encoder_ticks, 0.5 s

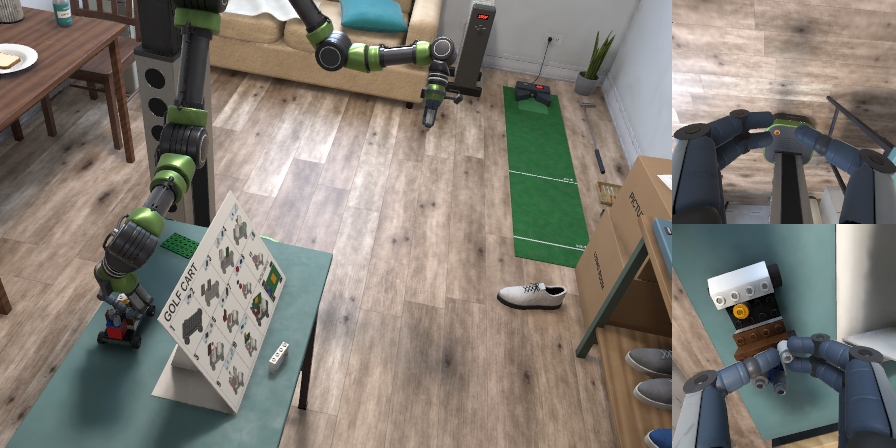R joints 81 25 69 -33 -100 -84, 121 -746 85, 12 1 -99, 99 -3 12, 5, tips 0 -12 129, 12 11 130, -12 10 131. L joints 0 33 75 41 -102 104, 658 149 206, 0 0 -100, 5 -100 0, 20, tips 0 19 129, 12 -18 131, -12 -18 131. Torso joints 674. Base. Camera 699 -1509 1142, -13 75 -64, 96 25 10
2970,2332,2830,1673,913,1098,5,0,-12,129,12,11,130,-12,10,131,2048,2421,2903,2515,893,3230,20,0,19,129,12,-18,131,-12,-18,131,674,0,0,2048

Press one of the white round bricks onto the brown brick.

2980,2325,2833,1696,926,1096,0,0,-7,126,12,7,128,-12,6,129,2047,2421,2902,2514,893,3231,21,0,19,129,12,-18,131,-12,-18,131,674,0,0,2048
